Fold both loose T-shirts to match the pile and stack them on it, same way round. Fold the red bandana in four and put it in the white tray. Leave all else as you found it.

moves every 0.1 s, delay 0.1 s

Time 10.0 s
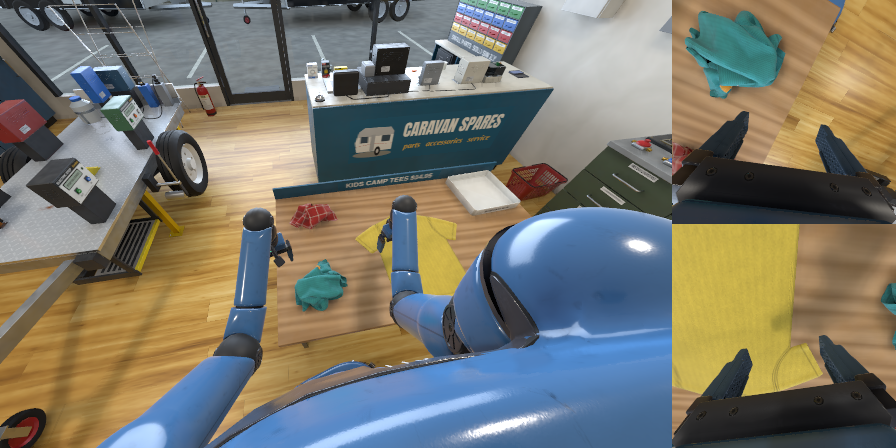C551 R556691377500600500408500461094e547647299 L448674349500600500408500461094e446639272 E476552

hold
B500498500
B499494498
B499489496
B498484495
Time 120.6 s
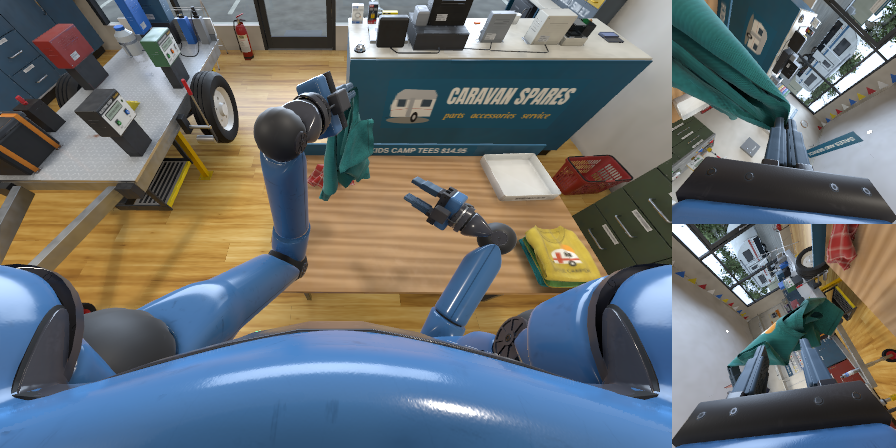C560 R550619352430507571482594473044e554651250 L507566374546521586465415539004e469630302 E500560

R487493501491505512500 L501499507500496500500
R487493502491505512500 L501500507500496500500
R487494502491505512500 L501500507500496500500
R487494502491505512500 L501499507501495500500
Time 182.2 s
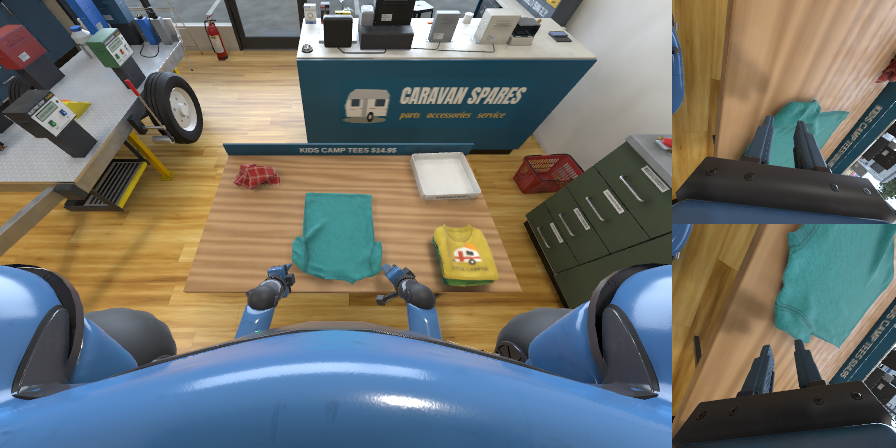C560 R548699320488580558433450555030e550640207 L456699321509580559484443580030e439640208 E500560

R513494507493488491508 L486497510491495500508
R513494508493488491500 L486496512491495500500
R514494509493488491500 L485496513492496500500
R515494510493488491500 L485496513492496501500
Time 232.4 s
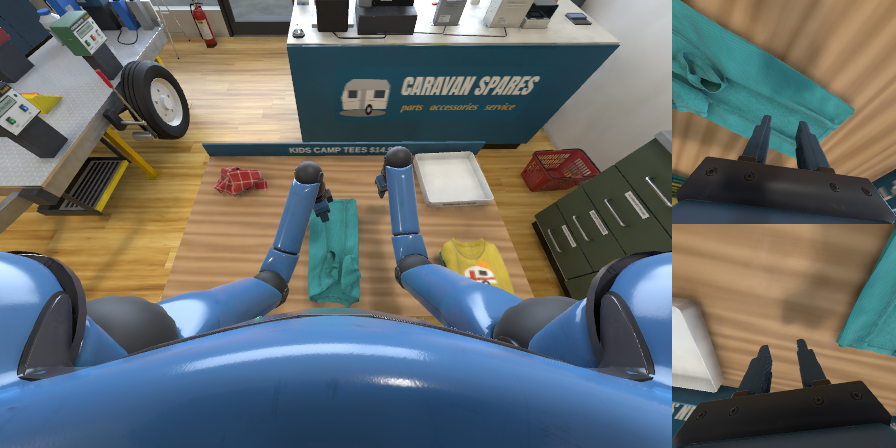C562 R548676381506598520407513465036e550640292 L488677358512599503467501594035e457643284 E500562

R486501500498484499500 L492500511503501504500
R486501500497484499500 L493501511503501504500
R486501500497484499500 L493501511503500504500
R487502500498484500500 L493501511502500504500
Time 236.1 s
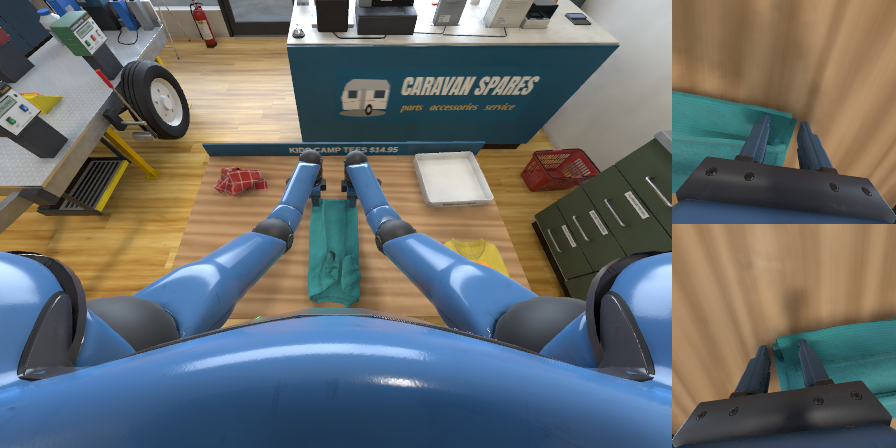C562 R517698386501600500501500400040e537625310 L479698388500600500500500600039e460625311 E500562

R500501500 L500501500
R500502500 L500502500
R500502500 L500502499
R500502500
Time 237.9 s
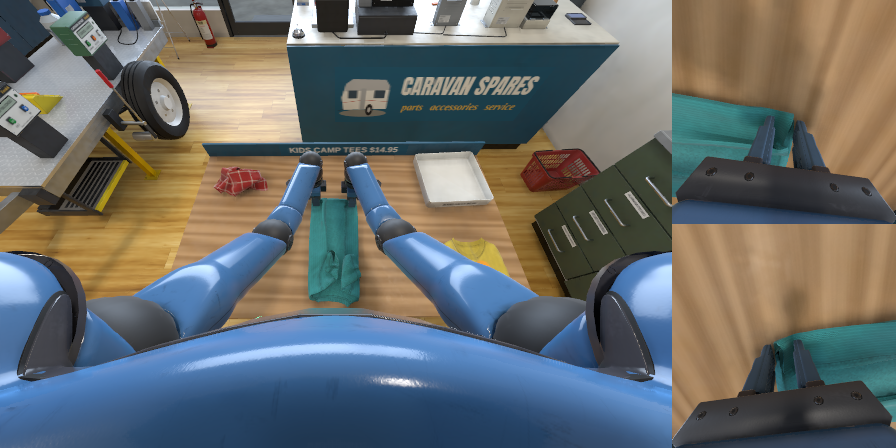C562 R517699386500600500501500400026e537625310 L479699387500600500500500600026e460626311 E500562

R500502497 L500501497
R500502497500500500493 L500502497500500500493
R500503497 L500503497
R500503497500500500496 L500502497500500500495
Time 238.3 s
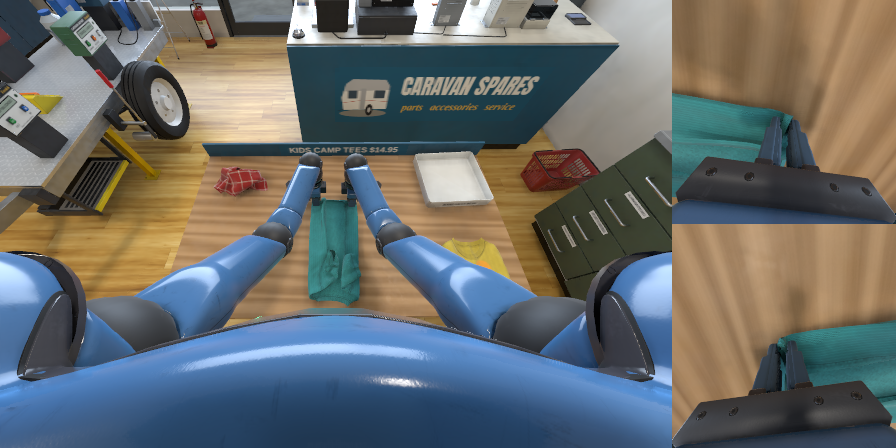C562 R517699385500600500501500400012e537627309 L479699386500600500500500600012e460627310 E500562

R500503496 L500503497
R500503496 L500503497
R500503496 L500503496
R500504496 L500503496
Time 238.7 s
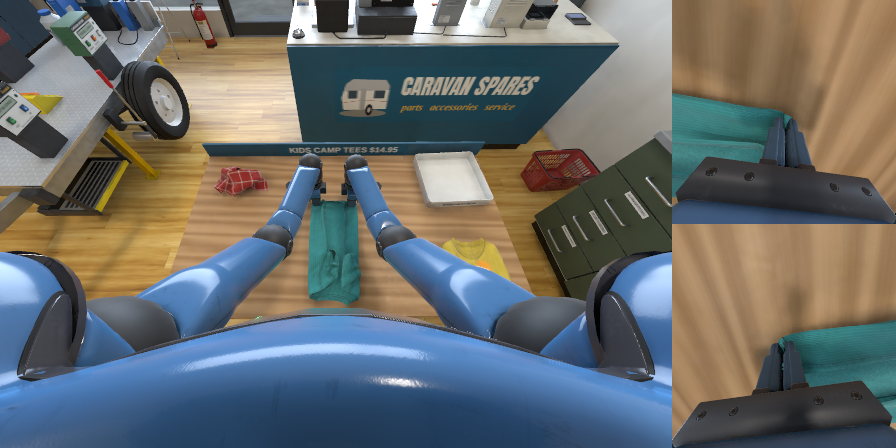C562 R517699384500600500501500400008e537628307 L479699385500600501500499600007e460628308 E500562

hold
hold
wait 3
R501500498500500500500 L500500498
R501496497 L500496497501501501500
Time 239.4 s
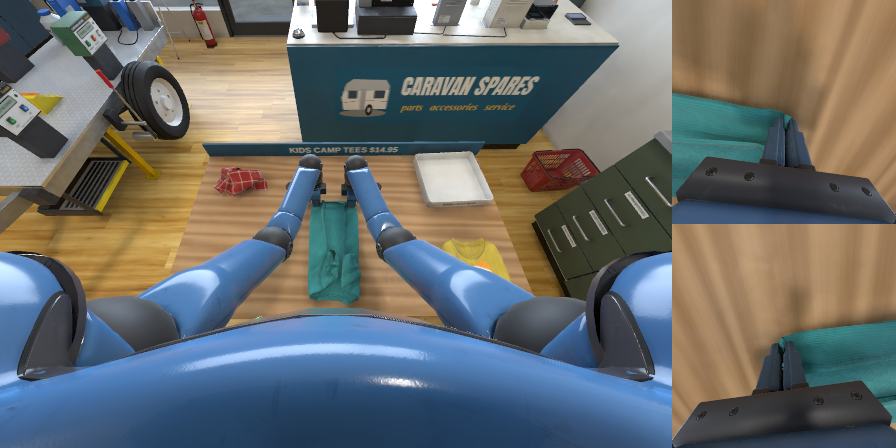C562 R517699383500600501501501400008e537629307 L479699385500600501500499600007e460629308 E500562

R500491497501500500500 L500490497
R500485497503500500495 L500485497502500500500
R500480495503500500500 L500480495503500500500
R500477492503501500500 L500477492503500500500
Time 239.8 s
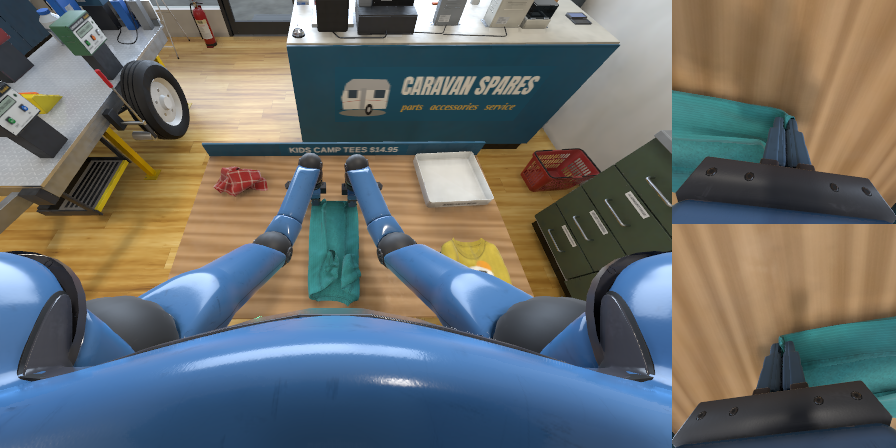C562 R517695381500600503501503400007e538631303 L479695383500600503500497600006e459631304 E500562

R500474489504501500500 L501474489504500500500
R500474485504500500500 L501474486504500500500
R500475482504500500500 L500475482504500501500
R500476479504500500500 L500476479504500501500
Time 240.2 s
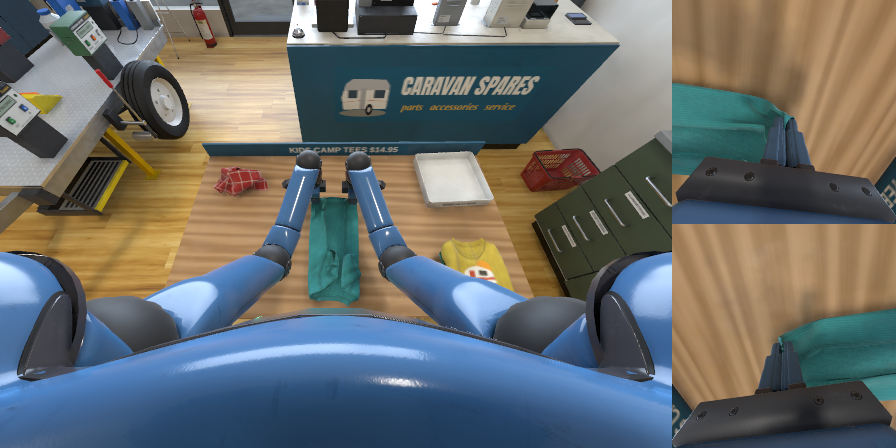C562 R517685377500600509500509400004e539636296 L480684378500600509500491600006e458636297 E500562

R500478477504500500500 L500478476504500500500
R500480475504500500500 L500480475504500500500
R500482474504500500500 L500483474504500500500
R500484473504500500500 L500485472504500500500
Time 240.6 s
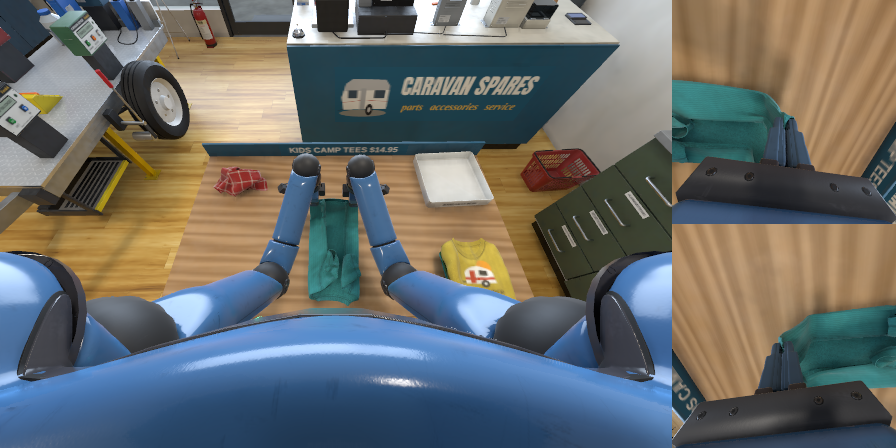C562 R517675367500599515500515401004e541642286 L479674369499599516500484599006e457642287 E500562

R500486472503500499500 L501486471503500500500
R500488471503500499500 L500487471503500500500
R500490471504500500500 L500489470503500500500
R500491470504500500500 L500492469503500500500
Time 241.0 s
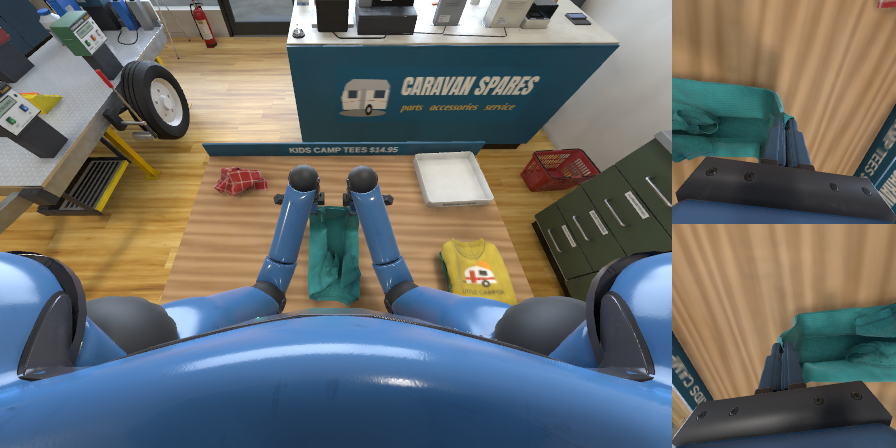C562 R517668355501598521500521402004e543646275 L479668356500598522500478598006e455646276 E500562

R500493469503500500500 L500493469504500500500
R500495469503500500500 L501495469504500500500
R500497469503500500500 L500497469503500500500
R500498469504500500500 L500498468503500500500
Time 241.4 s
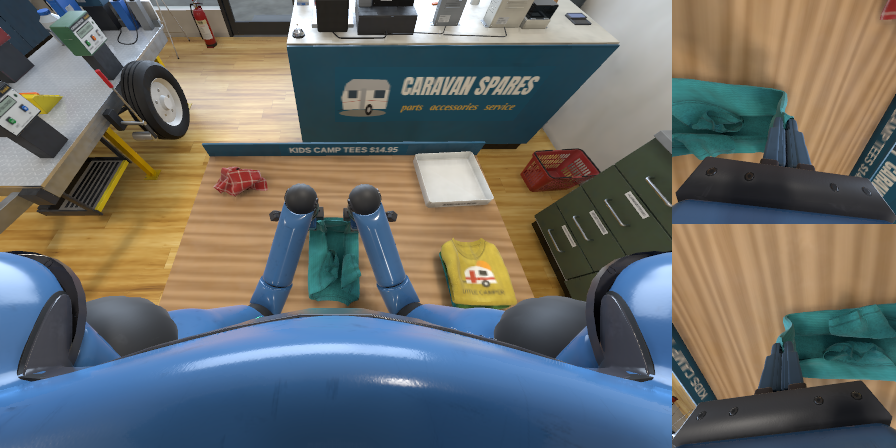C562 R517665341500596527500527404004e546649263 L479665342500596528500472596006e451649264 E500562

R500500469504500500500 L500500468503500500500
R500501468503499500500 L500502468503500500500
R500503469503500500500 L500504469503500500500
R500506469503500500500 L500505469503500500500
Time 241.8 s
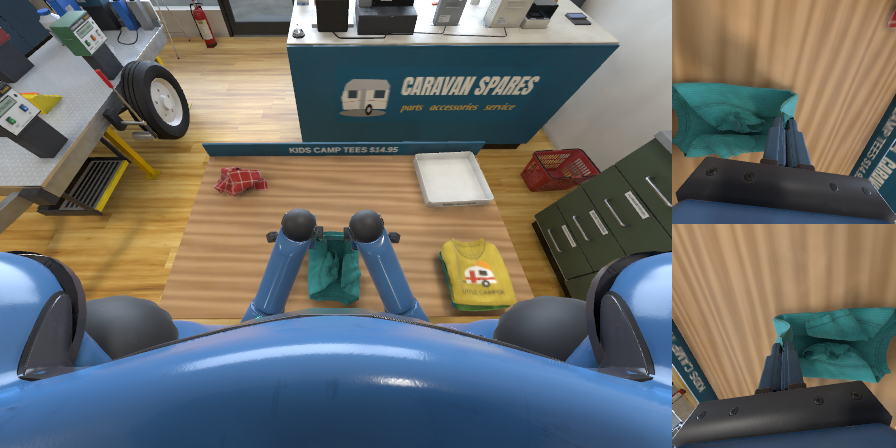C562 R516665326500594533500533406004e554650247 L479665327500594533500467594006e443650247 E500562

R500509469502500500500 L501508469502500500500
R500510470502500501500 L500510469502500500500
R501512471 L500513471
R501515472501500500500 L500515472501500500500
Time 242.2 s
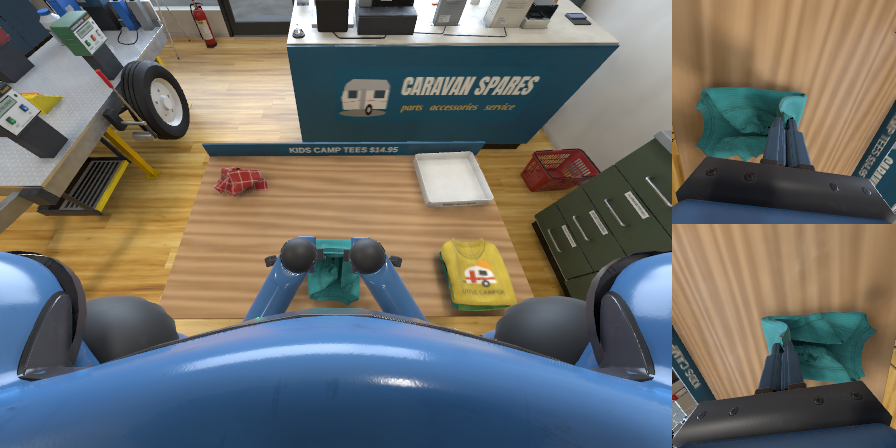C562 R516668314500593536500536407004e562649238 L479668314500593536500464593006e435649237 E500562

R500518473 L500518473
R500520475 L500520475
R500523478 L500523477
R500525481 L500525481
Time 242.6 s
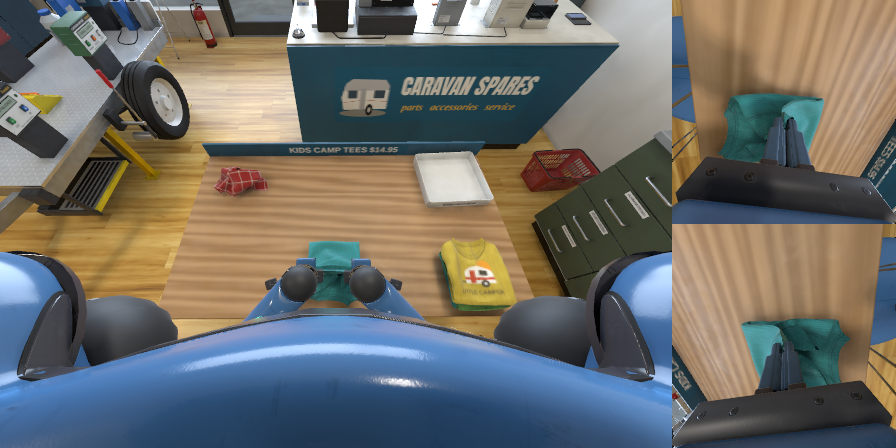C562 R516676302501593537500537407004e575646232 L479676303499593537500463593006e422645230 E500562

R500525486 L500525486
R500524491 L500523491
R500520494 L500520494
R500516496 L500517496
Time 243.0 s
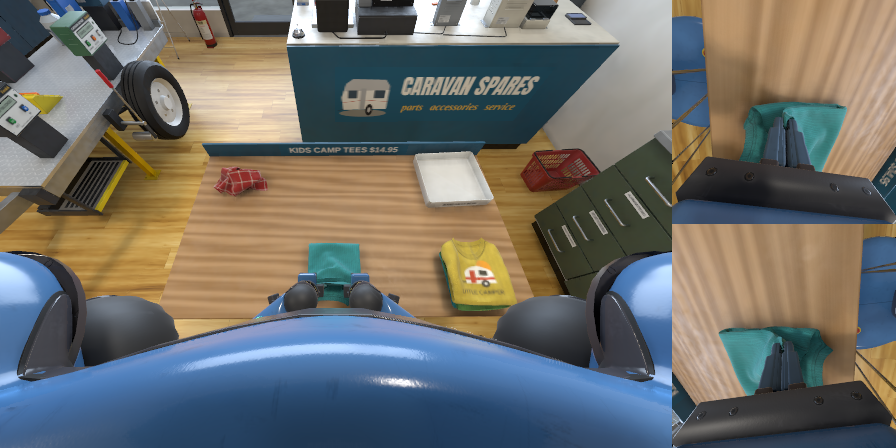C562 R516687296501593537500537407004e582643230 L479687296499593537500463593006e414642229 E500562

R500513497 L500513497
R500509498 L500508498
L500504499
R500501500
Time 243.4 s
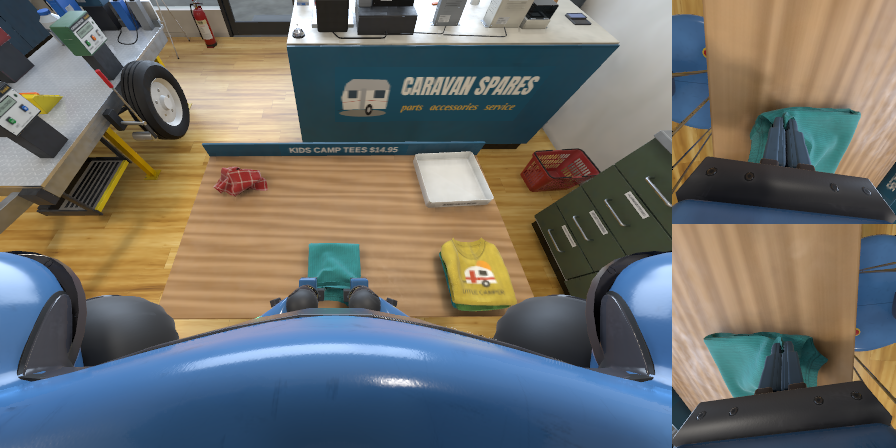C562 R516693294500593537500537407004e584643230 L479692295500593537500463593006e413642229 E500562

hold
hold
R500499500498500500500 L500499500497500500500
R500499499495500500500 L501499499494500500500
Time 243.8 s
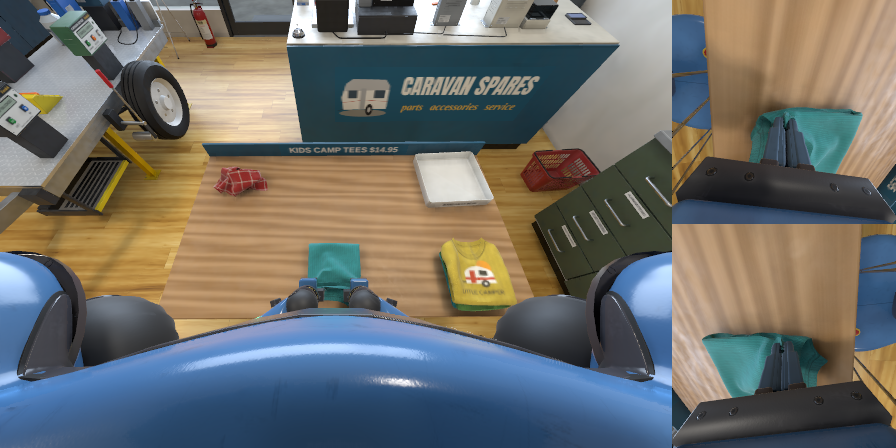C562 R516693294500593536500536407004e584643230 L479693295500593536500464593006e413642229 E500562

R500499498491499500500 L501500498491500500500
R500499498488499500500 L500500497489500500500
R500499498488500500500 L500499498488500499500
R500500497488500500500 L500499498488500500500
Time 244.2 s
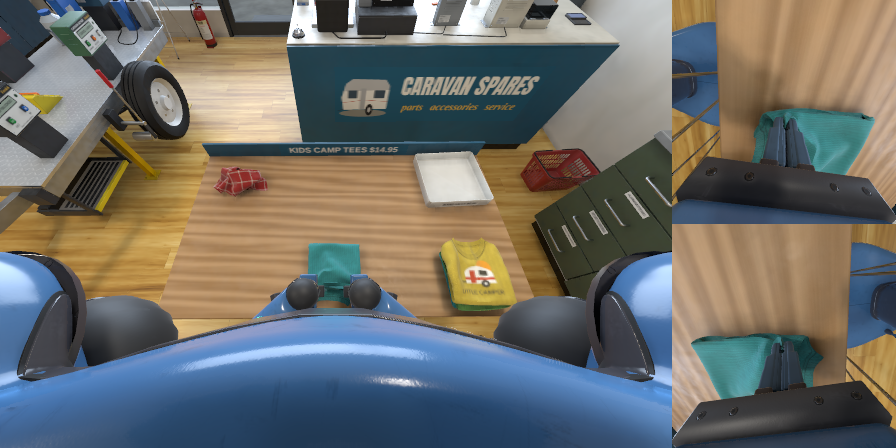C562 R516693293500597523500523403004e578644229 L479693294500597523500477597006e419643228 E500562

R500499497487500500500 L501499497488500500500
R500499498487500500500 L501499497488500500500
R500499498490500499500 L500499498490500500500
R500499499493500499500 L500499499493500500500
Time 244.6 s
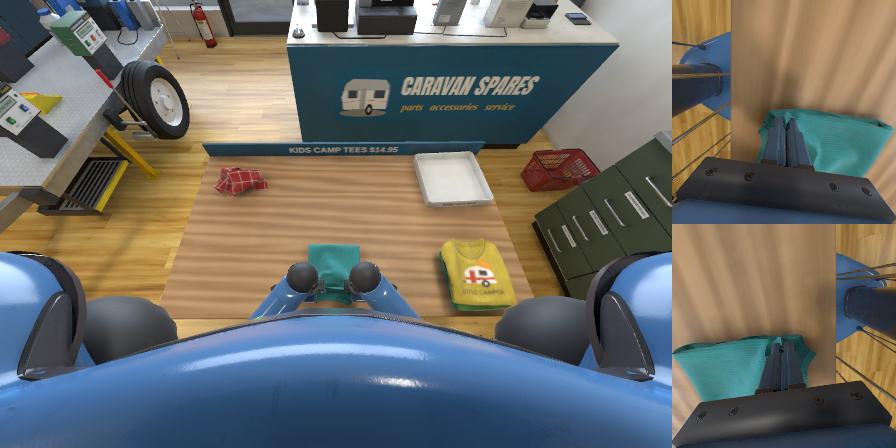C562 R516692292500600503500503400004e569647231 L479692293500600504500496600006e428647230 E500562

R500499499 L500499499496500500500
hold
hold
hold
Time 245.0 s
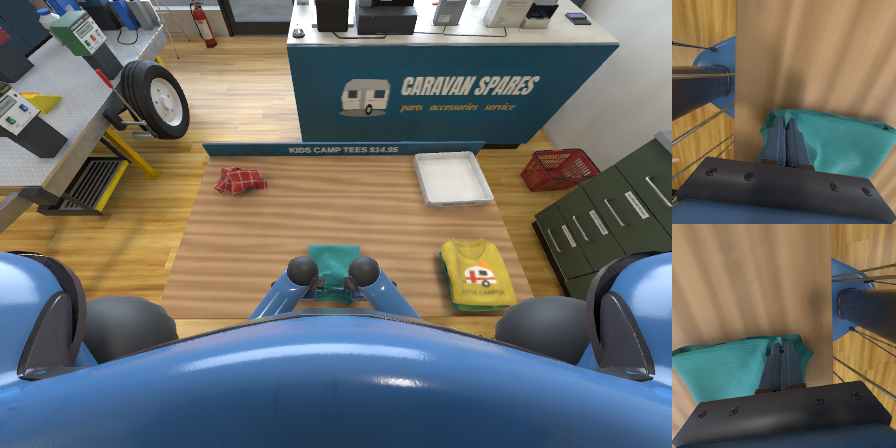C562 R516692292500600500500500400004e568648232 L479692292500600500500500600006e430647231 E500562

R500500497500500500510 L500500497500500500506
R500500495500500500520 L500501494500500500518
R500500494 L500500493
R500500493500500500532 L500500494500500500530
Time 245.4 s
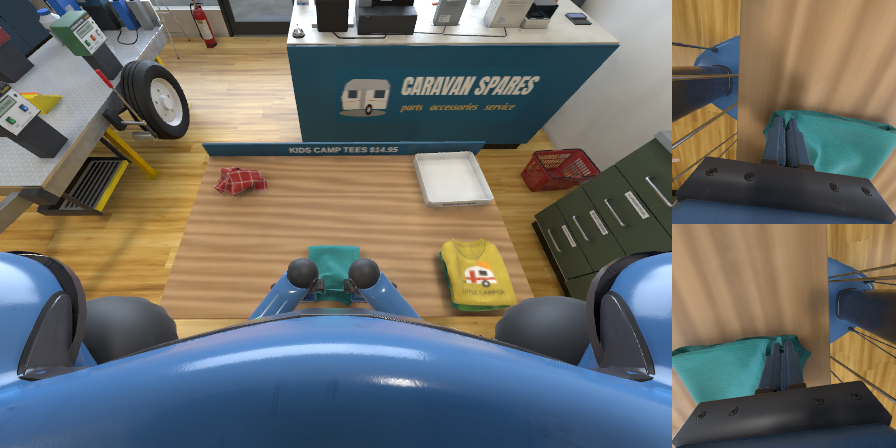C562 R516692290500600500500500400005e569647232 L479692291500600500500500600008e429647230 E500562

R500500493 L500500494
R500500494500500501521 L500500494500500500518
R500500494 L500500494
R500500494 L500500494
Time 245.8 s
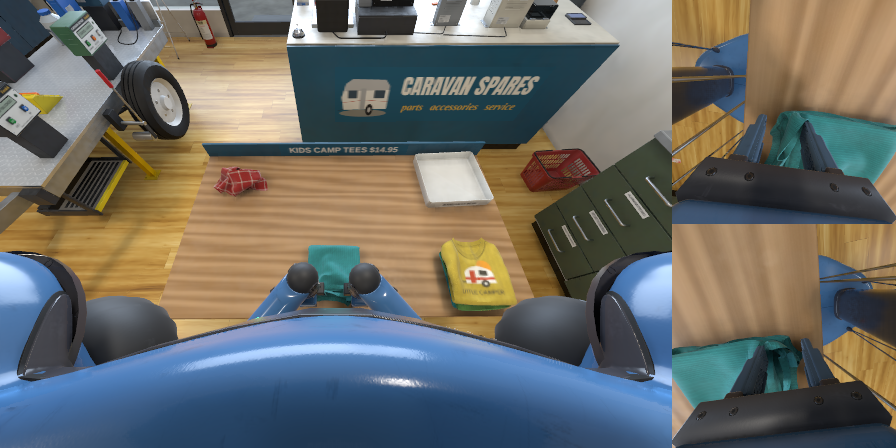C562 R516692288500600500500500400047e571647231 L479692288500600500500500600048e427646230 E500562

L500499496
hold
hold
hold
R500504500 L500505501
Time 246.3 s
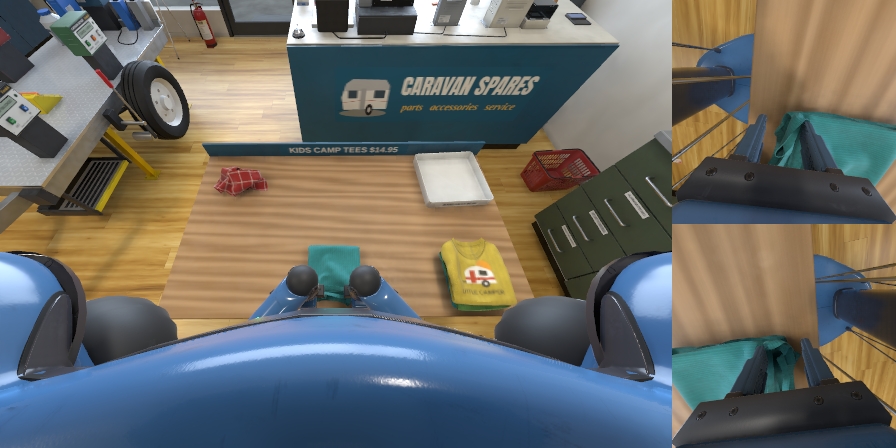C562 R516692287499600500500500400047e572646230 L479692287500600500500500600048e425646229 E500562

R500508500499500499500 L501509501
R501509501 L501510501
R500508502 L500509502
R500505501
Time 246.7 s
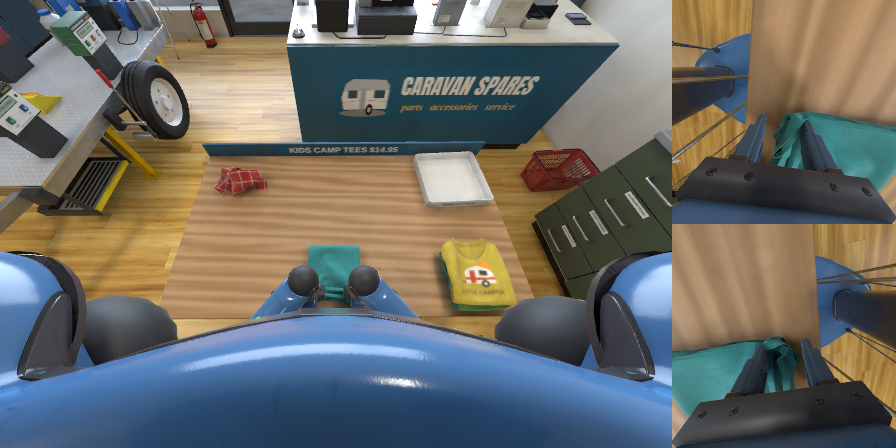C562 R516695287500600500500500400047e572646230 L480695287500600500500500600048e425646229 E500562

R500502500 L500501500
hold
L500500500
hold
